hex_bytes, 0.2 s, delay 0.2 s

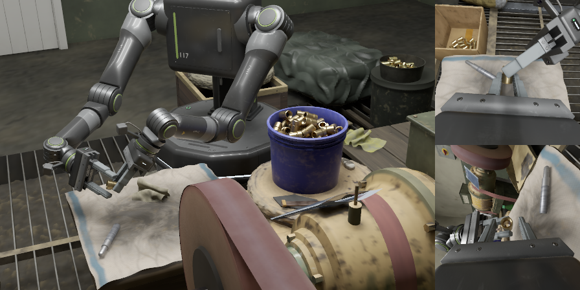R -318 801 1382, 79 22 -57, -33 94 -9, 49. L -296 804 1386, -62 76 -19, -28 1 96, 24. Camera 1175, -2 45 89, 100 3 0

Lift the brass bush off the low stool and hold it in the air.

8047F97FD800800800FFF800800800800800800DEB
